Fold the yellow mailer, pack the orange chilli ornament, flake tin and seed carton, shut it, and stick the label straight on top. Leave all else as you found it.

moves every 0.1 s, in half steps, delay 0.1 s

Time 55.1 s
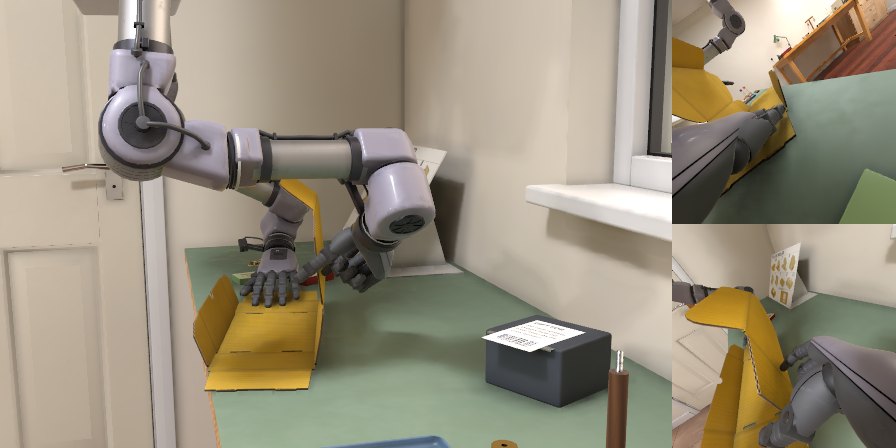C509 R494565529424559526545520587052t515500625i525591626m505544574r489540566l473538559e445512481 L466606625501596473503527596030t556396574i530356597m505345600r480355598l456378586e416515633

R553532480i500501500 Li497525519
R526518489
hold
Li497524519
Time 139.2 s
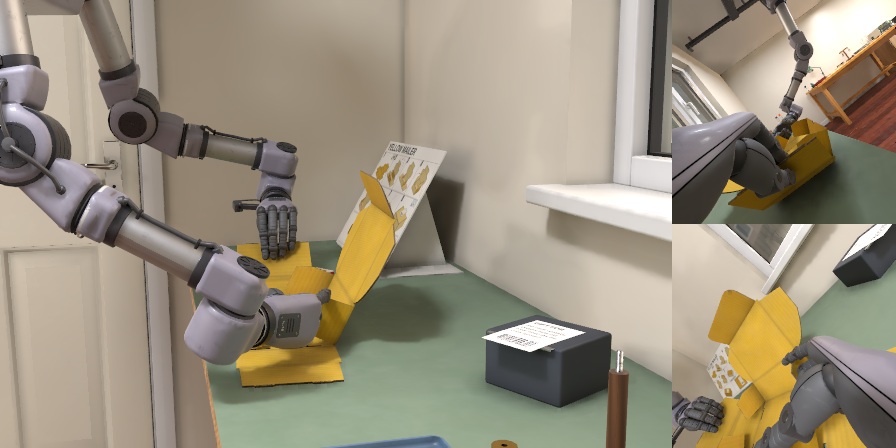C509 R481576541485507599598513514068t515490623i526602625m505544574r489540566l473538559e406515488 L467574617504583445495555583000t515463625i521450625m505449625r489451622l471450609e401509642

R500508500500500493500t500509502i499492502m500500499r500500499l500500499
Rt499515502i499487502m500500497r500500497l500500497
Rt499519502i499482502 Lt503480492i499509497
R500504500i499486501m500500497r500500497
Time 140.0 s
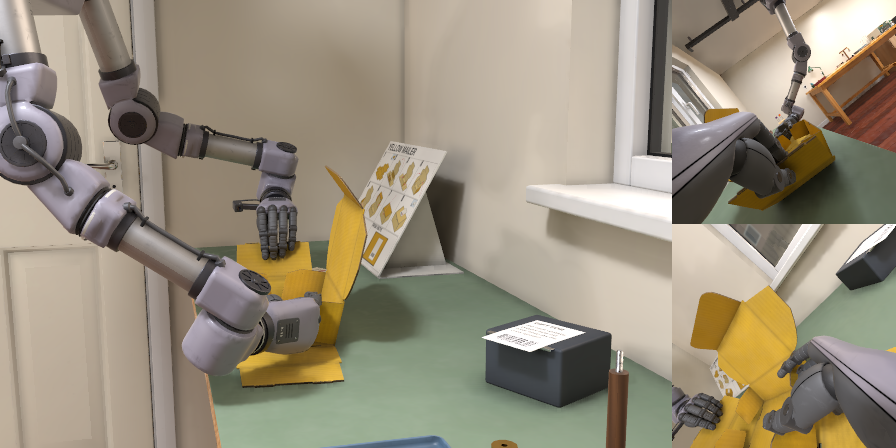C509 R481578541485507599599508514031t516515626i523578627m505544568r489540561l473538555e409515488 L467574617504583445495555583000t515462624i521449626m505448625r489450622l471450609e401509642

R500504500t499502498i500498498m500500497l500501498
Rt499500499m500500499l500500499
Rt499493500i501507500m500500503r500500503l500499502
R499504498501500502500t499496500i501504500m500500506r500499506l500499505
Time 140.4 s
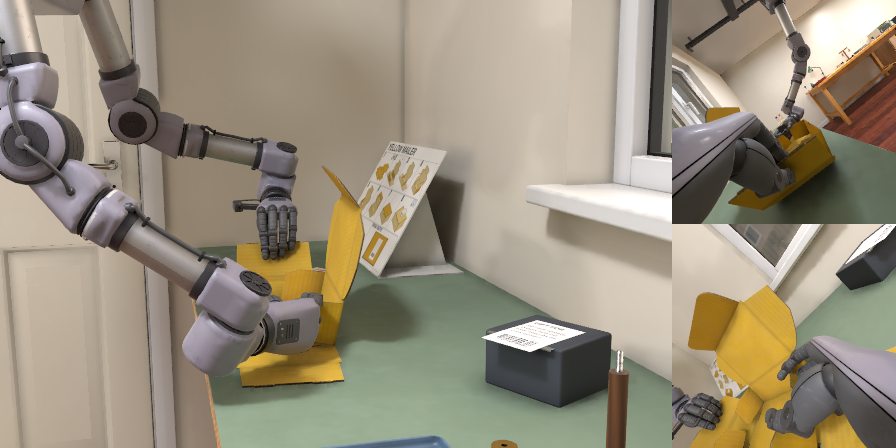C509 R481578541485507599599508514025t516519624i523574625m505544566r489540558l473538553e410515488 L467574617504583445495555583000t515462624i521449626m505448625r489450622l471450609e401509642

Rt499493500i501507501m500499507r500500507
R499506498t498497500i500503501m500500506l500500504
Rt498497500i500504501
R497508499t497501500i500501500
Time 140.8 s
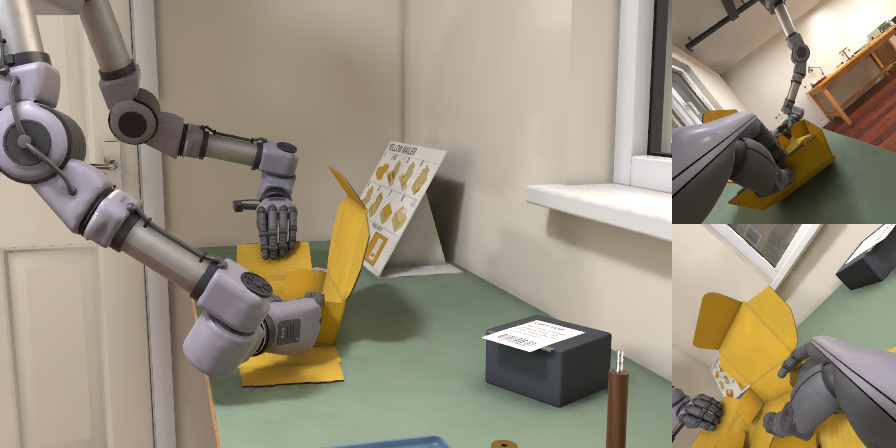C509 R481578541485506599599508514031t517514624i523578626m505543574r489540565l473538559e411514488 L467574617504583445495555583000t515462624i521449626m505448625r489450622l471450609e401509642

R497508499i500501500
Rt498504500i500498500
R497510499t499506499i499493499m500500499
Rt500513498i499487497m500500497r500500497l500500498
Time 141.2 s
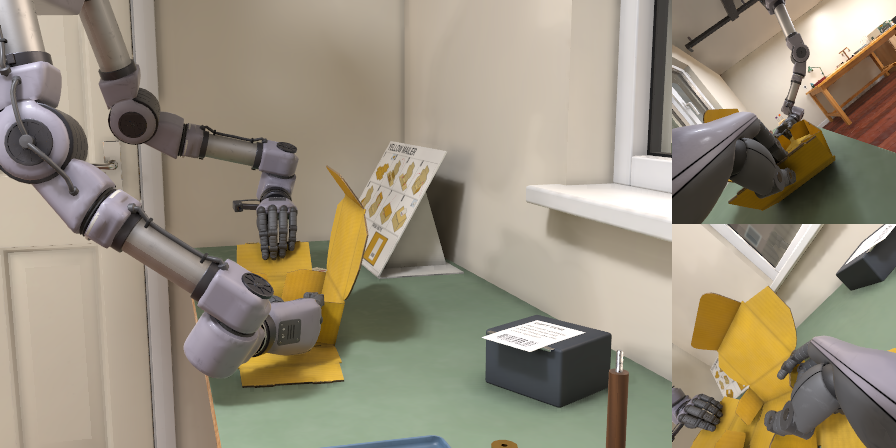C509 R481578541485507599599508514026t516517625i523574626m505543575r489540566l473538559e411514488 L467574617504583445495555583000t515462624i521449626m505448625r489450622l471450609e401509642

Rt500518497i499483496
R500508500t500516497i499488497m500500497r500500497l500500497
R500506500500500504500t500512497i499491498m500500497r500500497
R498504501501500506500t500508498i500494498m500500497l500500498
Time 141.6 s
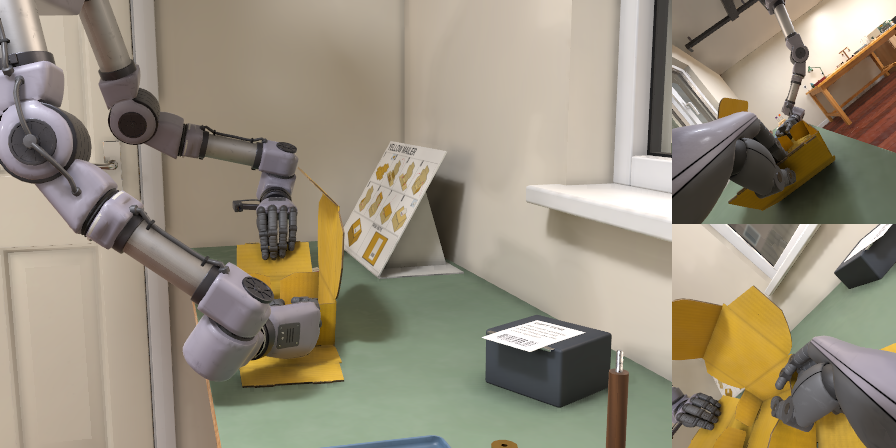C509 R481579541485507599599509514000t517535621i521556622m505544571r489540563l473538557e412514489 L467574617504583445495555583000t515462624i521449626m505448625r489450622l471450609e401509642

R496504500503502510500t500506499i500495499m500500497r500500497l500500498
R496506500504502511500t500505499i500496499m500500497r500501497l500500498
R496506500506502513500t500505499i500496499m500500497l500501498
R496506500507502515500t500506499i500495499m500500497r500501497l500501498
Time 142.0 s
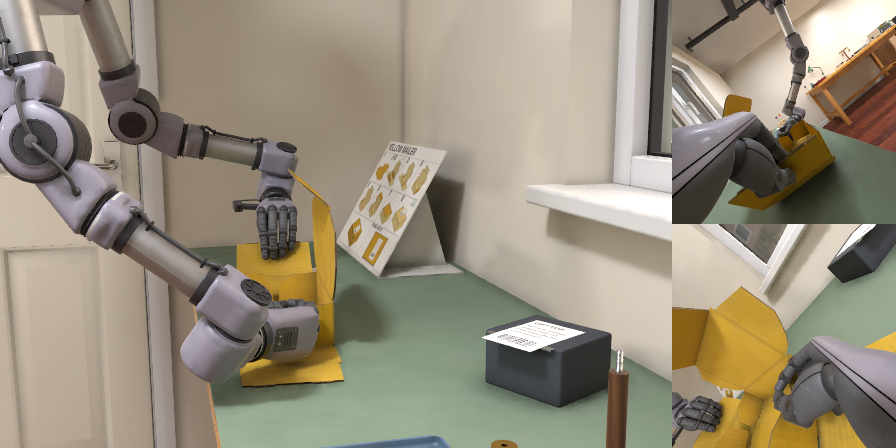C509 R481580541486503599598515513000t517540621i521551621m505544567r488541559l473538554e412514489 L467574617504583445495555583000t515462624i521449626m505448625r489450622l471450609e401509642

R494508501507502515500i500495499m500500497r500501498l500501498
R492510502505502516500t500507498i500494498l500501498
R492510502505502516500t500508498i499493498m500501498r500501499
R489512502505502516500t500509497r500501499l500501499
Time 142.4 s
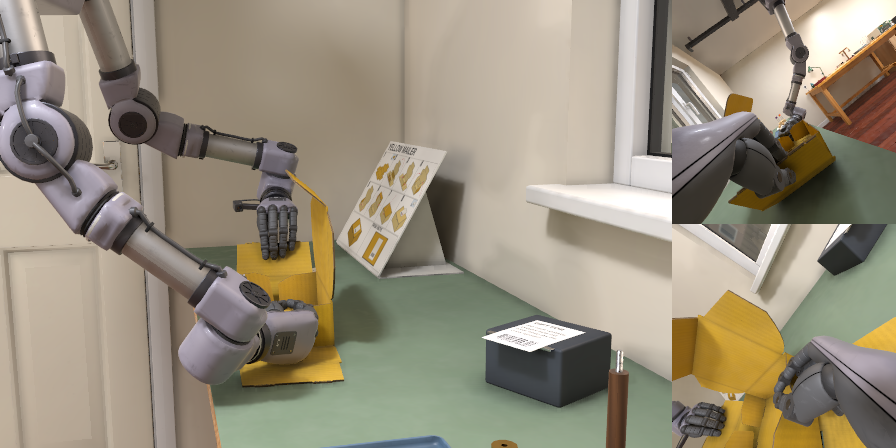C509 R480580541488497599596523513000t516540622i521550621m505544564r488542557l473539552e412514489 L467574616504583445495555583000t515462624i521449626m505448625r489450622l471450609e401509642

R488514503505502516500m500501499l500501499
R488514503505502516500t500510497i499492497
R486516504506500517500
R483518503507500515500t501511496
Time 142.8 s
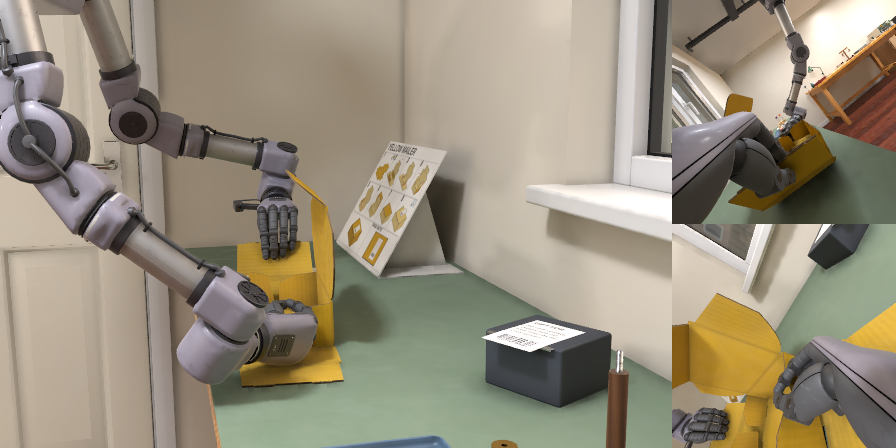C509 R481580541489494599594530512000t515540622i521548622m505545563r488543556l472540551e411514489 L468574616504583445495555583000t515462624i521449626m505448625r489450622l471450609e401509642

R481518504507502512500t502513496i499492497
Ri499493496
hold
Rt503515495i500492496
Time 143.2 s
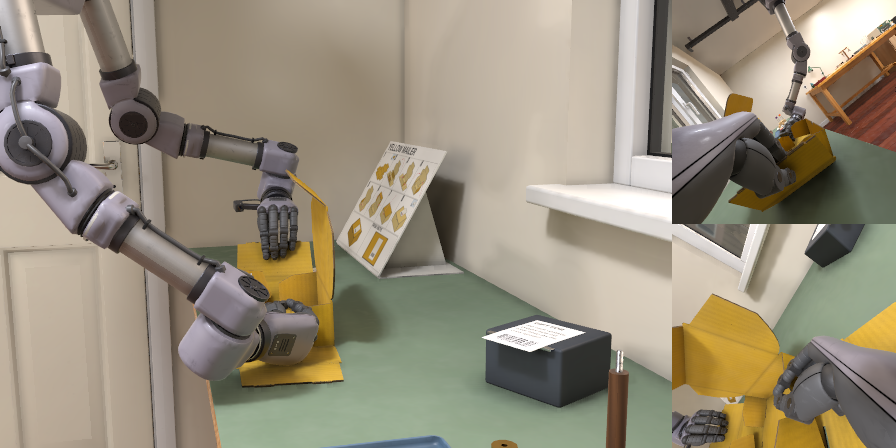C509 R481580541489494599594533512000t514539623i520547622m505545563r488543556l472540551e410515490 L468574616504583445495555583000t516462624i521449626m505448625r489450622l471450609e401509642

hold
R497502502500500500500
hold
L496500500
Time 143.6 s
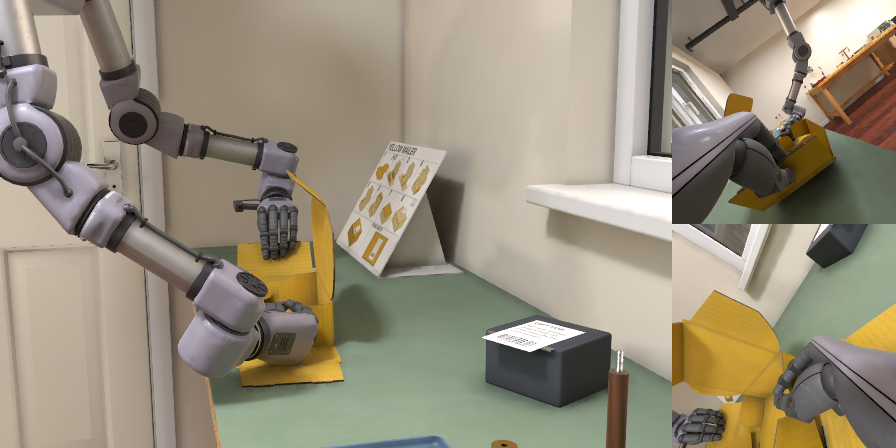C509 R481580542489498599594532511000t514540623i520548623m505545563r488543556l472540551e409515490 L467574617504583445495555583000t515462624i521449626m505448625r489450622l471450609e401509642

Rt502512495
Ri499491495
R497500502t502510495i499493496m500500499r500501499
Rt501501499i500501500m500501498r500501498l500501498
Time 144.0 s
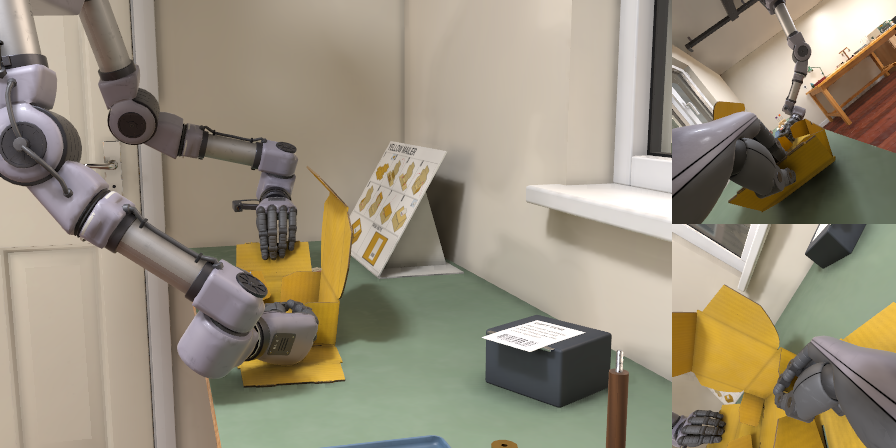C509 R481580541490496599594533511000t513541623i521549623m505545563r488543556l472540551e409515490 L467574616504583445495555583000t515462624i521449626m505448625r489450622l471450609e401509642

R489506502509500504500t501498500i500504502m500500501r500500501l500500501
R482514501515500510500t501498500m500499503r500499503l500499502
R478516502513500511500m500499504r500498504l500498504
R476518503512500509500t501504499i500498499m500499504r500498504
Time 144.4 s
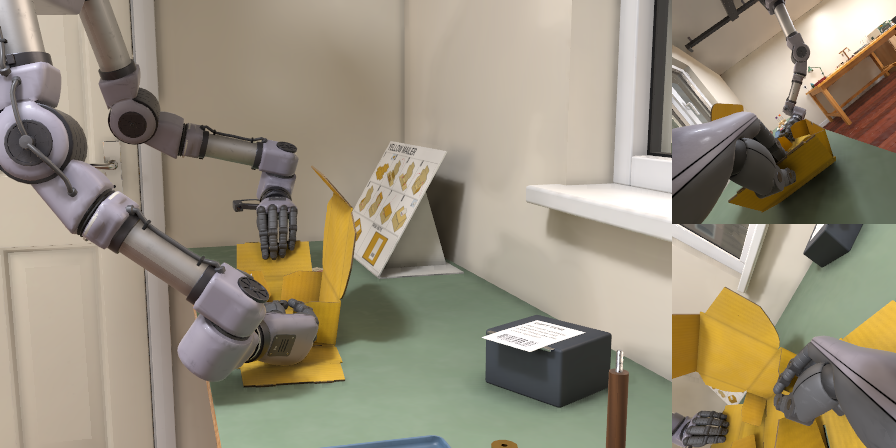C509 R481580541490493599593534512000t514539623i521551624m505544564r488543557l472540552e410515489 L467574616504583445495555583000t516462624i521449626m505448625r489450622l471450609e401509642

Rt501511497i499492496m500500502r500499502
Rt502514495i499489494m500500499r500501499l500501499
R490504503500500500500t502508498i500497499m500500497r500501497l500501498 L492502502
R483500499t502500500i501508504m500500497l500501498 Lt500481493i499511496
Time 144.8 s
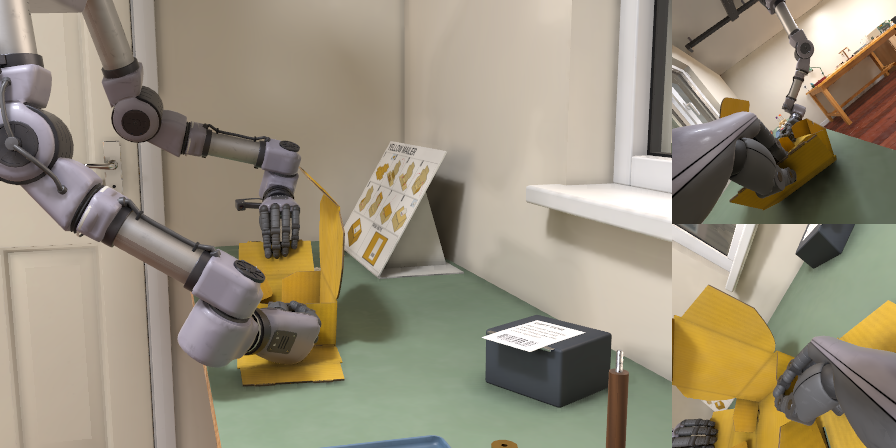C509 R483581542496500600591540504000t512538623i520544621m505544566r488542558l473539552e404515491 L469573617504583445495555583000t517461624i521449626m505448625r489449622l471450609e401508642

Ri501509504m500500499r500500499l500501500
Rt502502499i501511504m500500502r500500502l500500502
Rm500500503r500499503l500499503
Rt501505498i500502500m500500503r500499503
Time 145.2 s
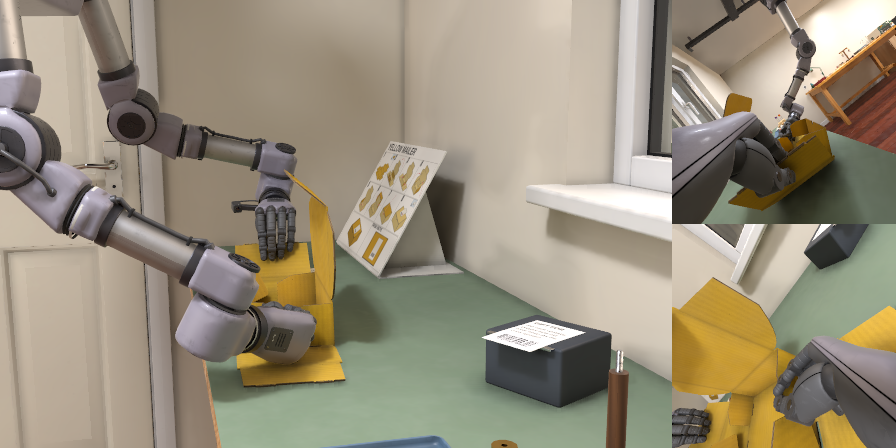C509 R480582541489507599593535508000t513538623i521549623m505544565r488542558l472540552e402516491 L466574616503583445495555583000t515461624i521448626m505448625r489450622l471450609e401509642

Rt502511496i500494497r500500501
Rt502514495i499489495m500500499r500501499l500501499
Rm500500497r500501498l500501498 L498502501
Ri499490496r500501497
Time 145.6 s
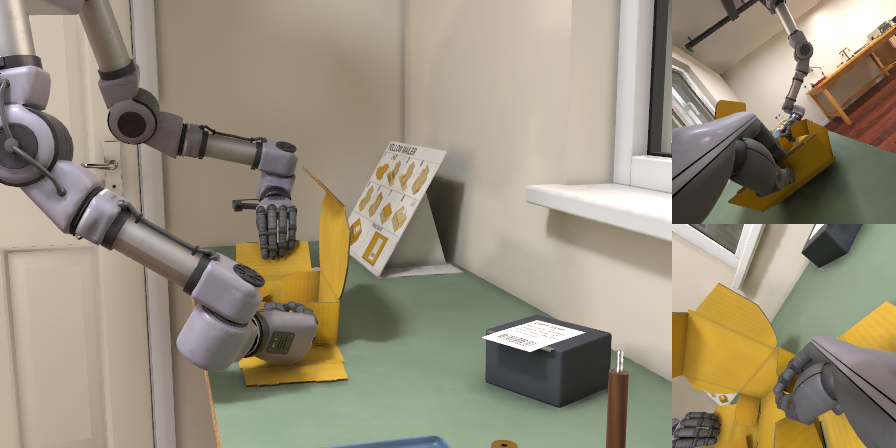C509 R481581542491499600593536509000t513542622i521549623m505544566r488542559l472539553e406515490 L467574616504583445495555583000t515461624i521448626m505448625r489450622l471450609e401509642

Rm500501498l500501498
Ri499490495m500501498
Rt504512497i499489495r500500499
R496502505503500505500t503510497i499492496m500500499
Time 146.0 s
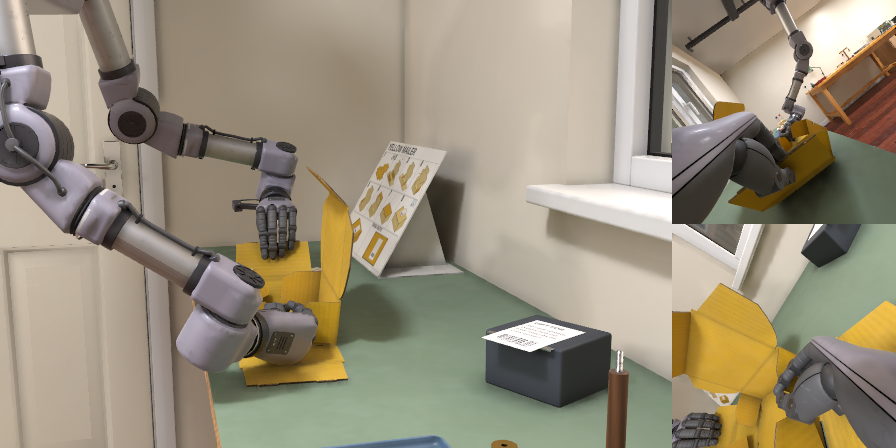C509 R481581542491499600593536509000t513542622i521549623m505545563r488543556l472540551e406515490 L467574617504583445495555583000t515461624i521448626m505448625r489450622l471450609e401509642

R498498504501500506500t503502499i500499499m500499504r500499503l500498502
R499494505501500509500t502493501i501509502m500498508r500498508l501497504
R500492504498500508500t501489502i501512503m500499507r500499507l501497506
R502490503496498509500m500500506r500499506l500498506
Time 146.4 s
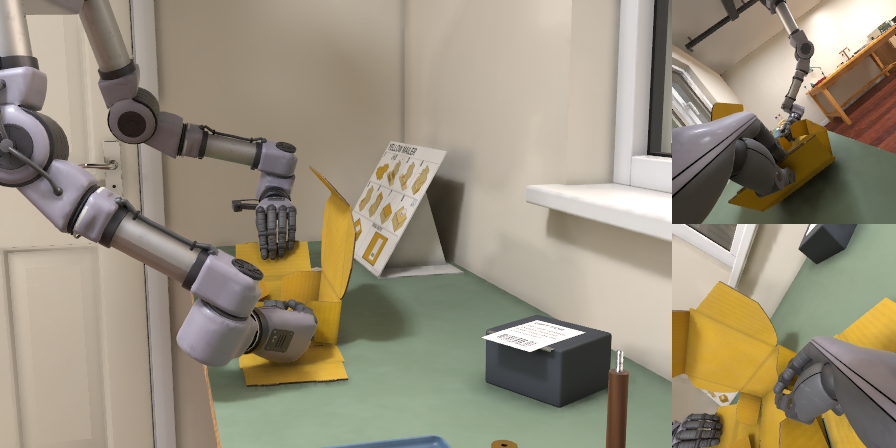C509 R481580542491499600591541509000t514539623i521552624m505543568r489541561l473538554e405515490 L467574617504583445495555583000t515461624i521448626m505448625r489450622l471450609e401509642

R504492502495498508500t500494501i501509502m500500505r500499504l500500505
R503492501496500505500t501497500i501508501m500500504
R503494501t501495500i501511500
R500496500t500492500i501515500
